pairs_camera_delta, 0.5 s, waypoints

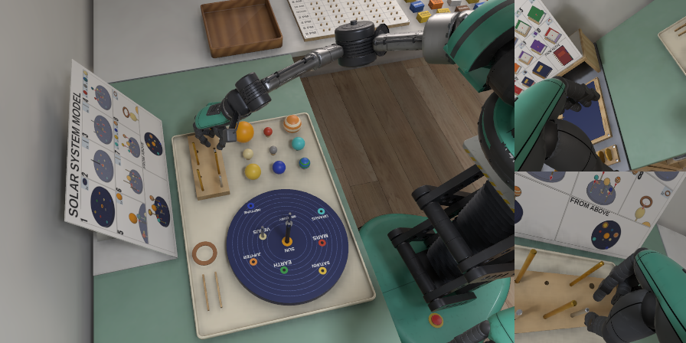R -108 -67 1018, 2 54 84, -96 -23 18, 6, tips 15 31 124, 16 62 125, 7 44 74, -10 40 66, -21 39 60. L 304 226 552, 1 54 84, 94 -30 18, 96, tips 15 12 123, 21 -106 124, 4 -106 125, -12 -107 122, -28 -104 102. Base. Camera 911, -2 -54 -84

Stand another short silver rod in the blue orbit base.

R: position x=+2 y=+15 z=+24 rotation rx=+0.0 ry=-0.1 rz=+0.0 thumb thumb_x=+0 thumb_y=+0 thumb_z=+0 index index_x=-1 index_y=+1 index_z=+1 middle middle_x=+0 middle_y=+0 middle_z=+0 ring ring_x=+0 ring_y=+0 ring_z=+0 little little_x=+0 little_y=+0 little_z=+0 | L: position x=+0 y=+0 z=+0
